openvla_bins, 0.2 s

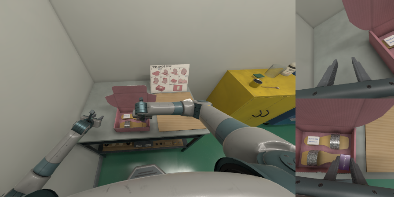R -31 159 785, 2 39 92, 100 4 -4, 34. L -409 149 822, -11 -7 99, 95 29 12, 49. Base. Head -8 50. Camera 835, 0 -64 -77

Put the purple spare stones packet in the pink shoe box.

119 128 128 129 124 122 58 128 128 128 128 128 128 97 128 128 128 128 128
